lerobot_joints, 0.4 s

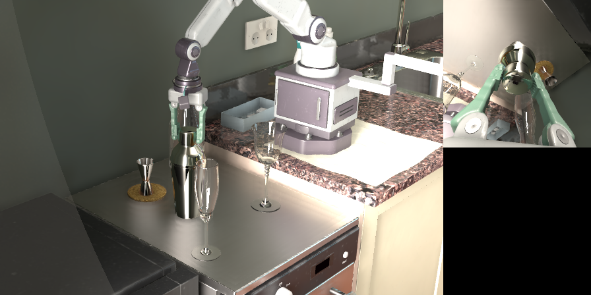R joints 7 52 79 0 49 -26, 498 -61 221, 0 0 -100, 33 -94 0, 48. Camera 1738 1025 899, -72 -57 -40, -62 78 1
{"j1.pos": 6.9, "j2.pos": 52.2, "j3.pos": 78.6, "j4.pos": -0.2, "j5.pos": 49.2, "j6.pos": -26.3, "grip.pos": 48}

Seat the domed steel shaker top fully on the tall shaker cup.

{"j1.pos": 7.0, "j2.pos": 53.7, "j3.pos": 79.3, "j4.pos": -0.1, "j5.pos": 47.2, "j6.pos": -26.4, "grip.pos": 38}
